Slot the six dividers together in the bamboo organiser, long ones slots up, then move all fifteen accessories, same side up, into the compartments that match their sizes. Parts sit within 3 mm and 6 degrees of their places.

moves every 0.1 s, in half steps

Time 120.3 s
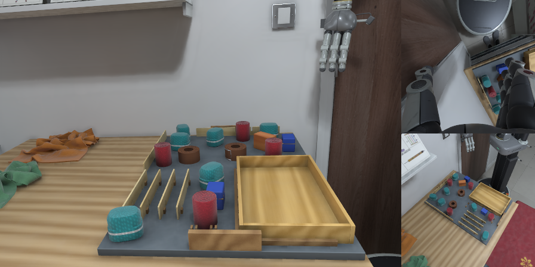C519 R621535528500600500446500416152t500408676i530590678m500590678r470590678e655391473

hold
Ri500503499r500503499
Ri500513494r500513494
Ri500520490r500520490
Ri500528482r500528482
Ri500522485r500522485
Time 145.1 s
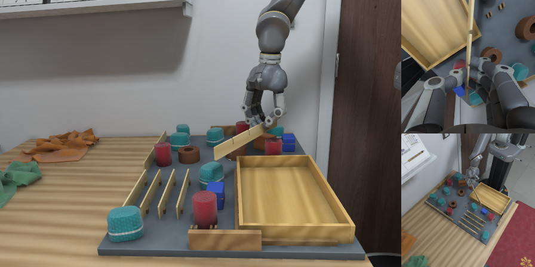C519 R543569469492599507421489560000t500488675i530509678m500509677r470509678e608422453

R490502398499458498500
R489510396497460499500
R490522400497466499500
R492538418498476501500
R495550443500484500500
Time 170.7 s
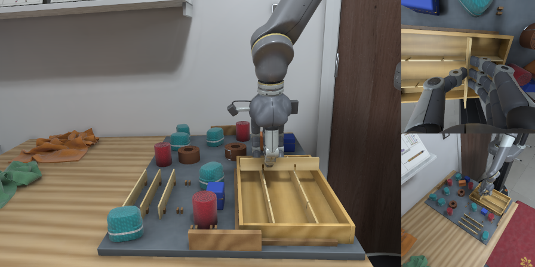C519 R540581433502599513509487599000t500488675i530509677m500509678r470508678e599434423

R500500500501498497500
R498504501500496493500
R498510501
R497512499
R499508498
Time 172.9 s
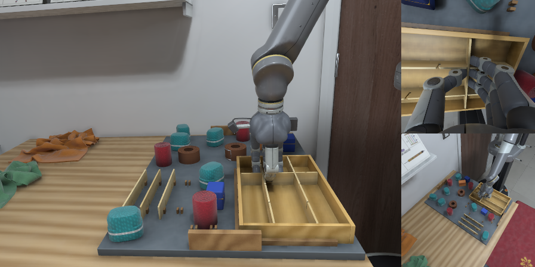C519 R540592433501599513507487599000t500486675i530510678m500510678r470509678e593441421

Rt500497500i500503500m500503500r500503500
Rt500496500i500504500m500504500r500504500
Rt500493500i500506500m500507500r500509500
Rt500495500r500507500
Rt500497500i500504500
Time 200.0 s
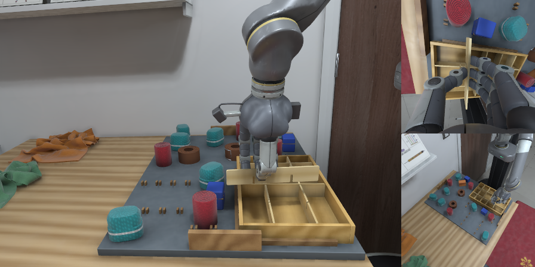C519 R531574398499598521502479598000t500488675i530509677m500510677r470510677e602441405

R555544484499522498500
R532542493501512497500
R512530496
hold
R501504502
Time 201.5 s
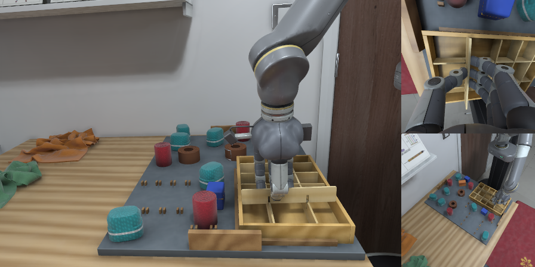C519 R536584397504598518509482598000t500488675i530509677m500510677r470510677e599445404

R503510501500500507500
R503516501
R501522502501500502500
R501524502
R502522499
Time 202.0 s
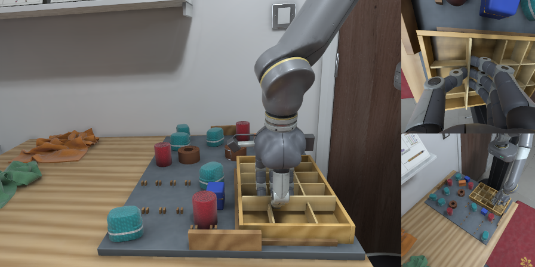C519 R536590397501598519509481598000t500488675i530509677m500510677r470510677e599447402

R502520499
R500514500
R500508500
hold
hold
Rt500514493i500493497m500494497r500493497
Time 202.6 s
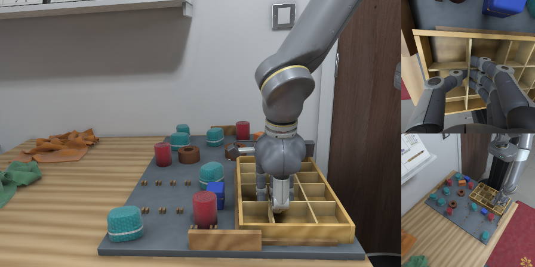C519 R536592397501598518509482598000t500488675i530509677m500510677r470510677e597449401

Rt500499500i500499500m500499500r500499500
Rt500498500i500501500m500501500r500501500
Rt500498500i500503500m500503500r500503500
Rt500497500i500504500m500504500r500504500
Rt500494500i500507500m500507500r500507500
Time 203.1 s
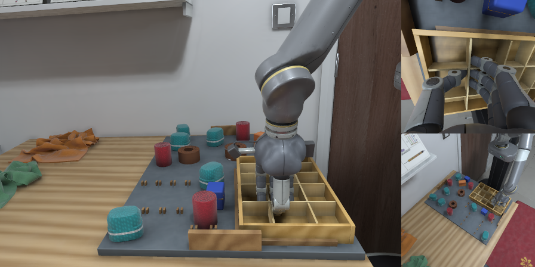C519 R537593397501598518509482598005t500485676i530513678m500513677r470513677e597449401

Rt500494500
hold
hold
Rm500501500
R500490500m500500501
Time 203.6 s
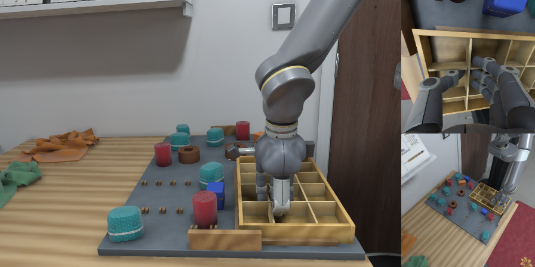C519 R537592397501598518509481598016t500480676i530518678m500518677r470518677e597449401

R500470500m500500501r500500501
R500444500
R501422502
R498422501
R500444500e518470519
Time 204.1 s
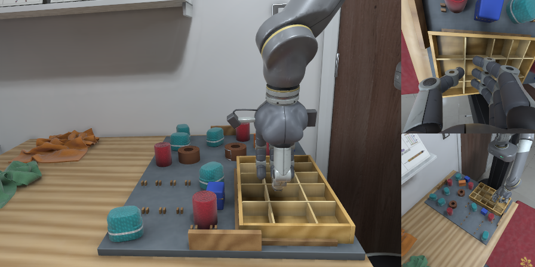C519 R536575397501598518509482598016t500479676i530518678m500518678r470518678e604440405

R500472500
R498490501
hold
hold
Ri500501501m500501500r500501500
Rt500490504i500515504m500511503r500516504
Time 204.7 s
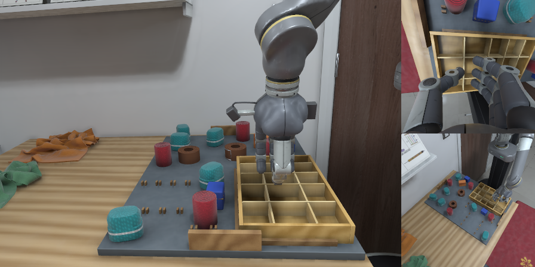C519 R536573397501598518509482598016t500479676i530519678m500519678r470519678e605438406

Rt500469508i500548506m500534507r500552505
Rt500442504i500580494m500552503r500583492
Rt500441498i500586478m500560496r500584478
Rt500452493i500561475m500543493r500550481
Rt500474493r500521488
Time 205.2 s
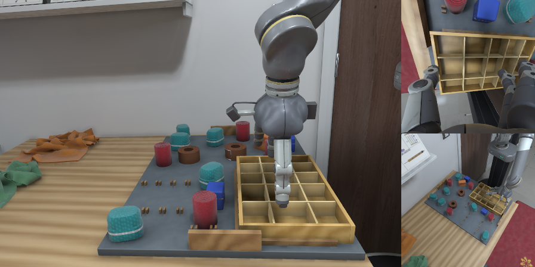C519 R536573397501598518509481598148t500415679i530617664m500586679r470613666e605438406

Rt500487496i500513490r500514489
Rt500495498
R501498502t500502499m500496500
R502492513500494500500t500512499m500488500
R504488531499486498500m500488500
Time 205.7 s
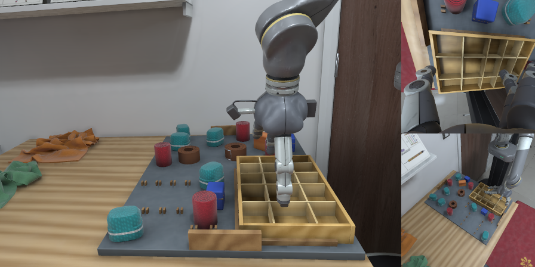C519 R537572399501598518506482598143t500416677i530624657m500582679r470624657e605437407

R508490565497472495500t500509499m500489500
R510496592495454493500t500508499m500489499
R513498607493442490500t500507500m500489500
R514498609493434490500t500507500m500489500
R515498606493430490500t500507500m500488500
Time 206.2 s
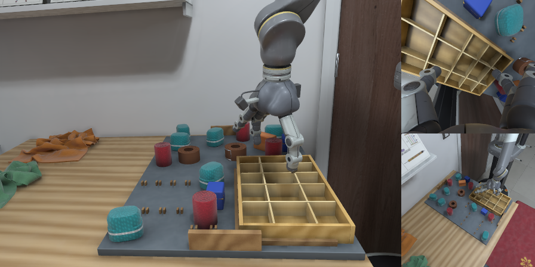C519 R540571425500599513454488588115t500427676i530624657m500565678r470624657e604429425

R516500603493428490500t500507500m500488500
R513500600494428492500t500508500m500488500
R512500599494428492500t500508500m500488500
R512500599494426495500t500509500m500488500
R512498599494426495500t500509500m500488500
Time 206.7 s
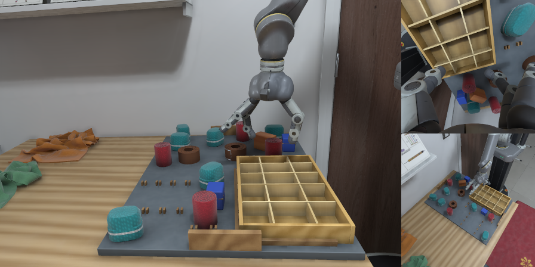C519 R544571453499600507407497536087t500437676i530624657m500547678r470624657e605424449

R514498597495428496500t500510500m500488500
R513500596495428496500t500510500m500495500
R511500597495430496500t500510500m500495500
R512500601494432499500t500510500m500496500
R514504605496434501500t500511500
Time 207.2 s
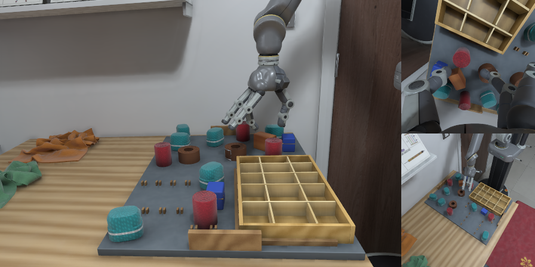C519 R547571477499600502403499475066t500449676i530624657m500538678r470624657e609424471

R514510609496438501500t500512500
R511526594496450501500t500502499m500496499
R509540574498464501500t500509498i500498502m500483496r500496504
R505542543500480500500t500505500i500500499m500501500r500501500
R504534517t500510499i500499501m500491498r500497502
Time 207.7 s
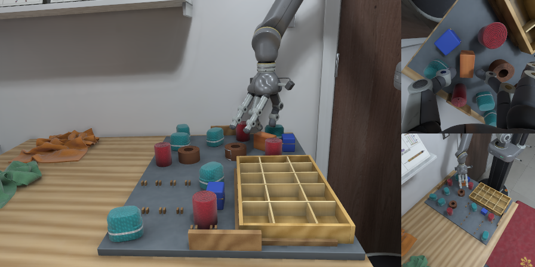C519 R551580500498600498423497437044t500461675i530622659m500529677r470624658e610430490

R501518504t500502501i500502498m500509502r500501499
R500504500501500502500i500504496r500502498
Ri500503497
Rt500499500i500503497
Ri500504496r500504496
R500506500
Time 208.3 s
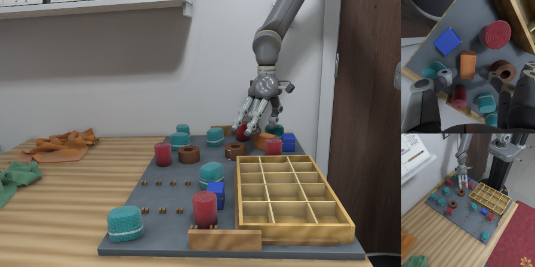C519 R551581500498600498423497437049t500463676i530622660m500535678r470622659e609431491

R500514500500502500500
R500524500r500504496
R498528501i500503497r500503497
R500522500
R500514500t500503500m500497500
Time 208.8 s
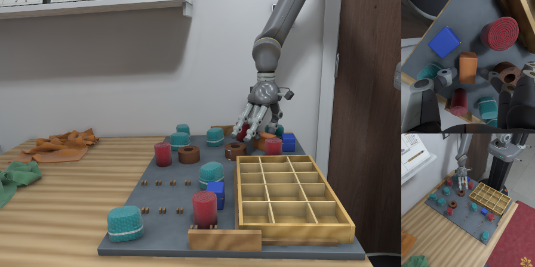C519 R551587500498600498422497437050t500463676i530621660m500535678r470621660e605435492

R500506500t500511500i500503497m500489500
Rt500512500m500488500
Rt500503499m500496499r500503497
Rt500505498i500501499m500491497r500501499
Rt500510496i500497502m500483494r500497502
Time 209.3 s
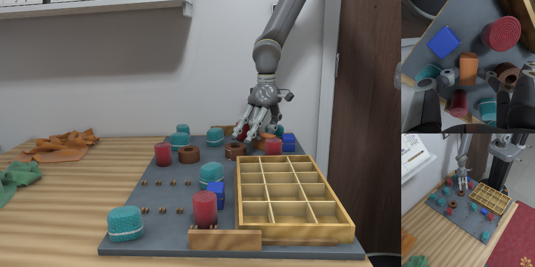C519 R551588500498600498422497437037t500469676i530620661m500529678r470620661e605435492

Rt500513496i500494505m500480493r500494505
Rt500514496i500493505m500480493r500493505
Ri500495503r500495504
Ri500496503r500496503
Ri500493504r500494504
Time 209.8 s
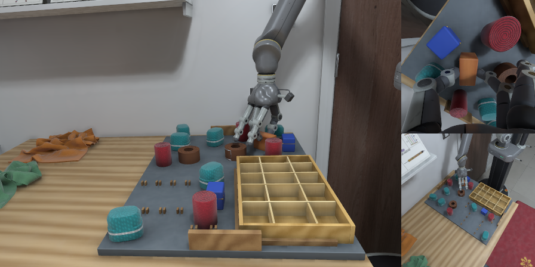C519 R551588500498600498422497437034t500470675i530610668m500527677r470611668e604435492

Ri500493504r500497502
R500488500i500496502
R500470500i500495502r500499501
R502446499i500495503
R501426497
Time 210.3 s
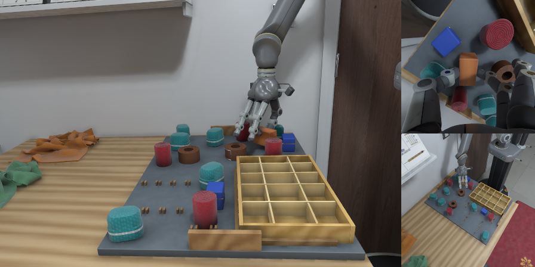C519 R551581500498600498422497437034t500470675i530601673m500527677r470607671e608431491

R500426483498494501500i500495502r500500499
R498438462498486501500i500498501
R496458435499470498500
R495474409501456497500i500497501
R496488399501448497500i500498501
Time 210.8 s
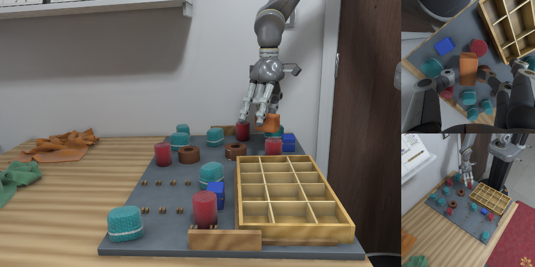C519 R550567486498600498438497422034t500470675i530598675m500527677r470602674e616423483

R494496397500442500500
R496504399500442500500i500499500
R497508400499446498500
R495520416499458498500
R497534439500474500500
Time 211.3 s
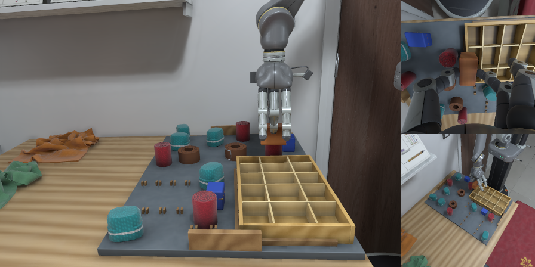C519 R549568459500600498485498401034t500470675i530594676m500527677r470601674e610424476

R499536464498486501500
R501528484
R501514497
R500504500500500500500
hold
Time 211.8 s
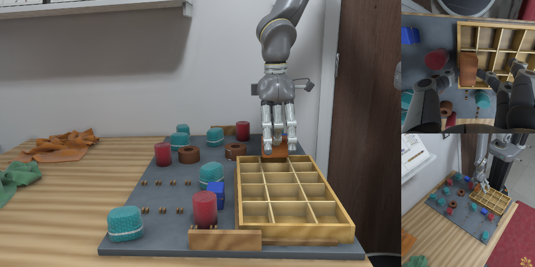C519 R548575454500600497491497400034t500470675i530594676m500527677r470601674e605427475

hold
R500514500
R500530500498500501500
R497544499e472526512
R498548501
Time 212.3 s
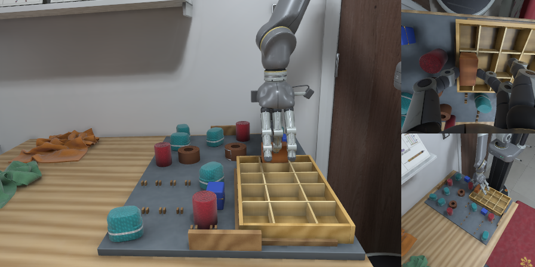C519 R548581454500600497491497400034t500470675i530595676m500527677r470601674e601431476

R501538502
R502522499t500510498m500485496r500505497
R502510499t500503499m500495499r500502499
Rt500499500m500501500r500501500
Rt500498500m500502500r500499500
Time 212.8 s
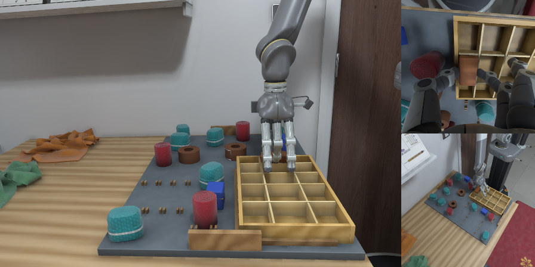C519 R548587454500600497491497400036t500469676i530595676m500529678r470603674e597434476

Rt500497500m500503500
Rt500497500r500498501
Rt500497500i500506497m500502500r500501500
Ri500514493m500502500r500510494
Ri500520489r500517488
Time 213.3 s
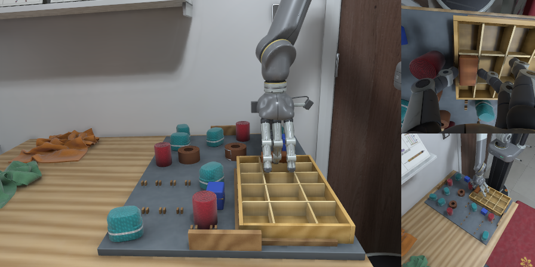C519 R548587454500600497491497400043t500465676i530600674m500532678r470604673e597434476

Ri500519488r500513491
Ri500515489m500501500
Ri500510492r500512490
Ri500507494
R501498502r500508493
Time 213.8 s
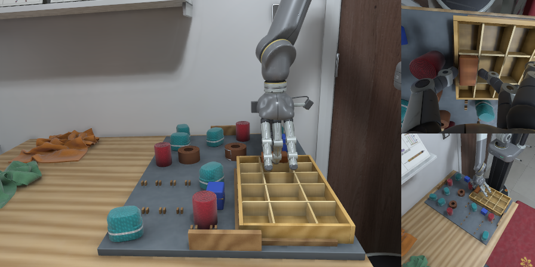C519 R548587454500600497491497400045t500465676i530622659m500533678r470619662e597434476

R498482504r500505496
R494466509t500495500i500501499m500504500r500505496
R481454532500506500500t500487500m500513500
R465450558500512500500t500482500m500518500
R447464582501518502500
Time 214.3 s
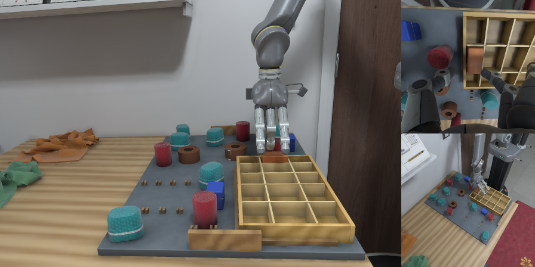C519 R544577461499600497486497401065t500456676i530624657m500543678r470623658e603430480

R436482600504522502500r500502498
R431494608504528502500
R431500611502530503500
R432500613502530503500
R432500610503530505500
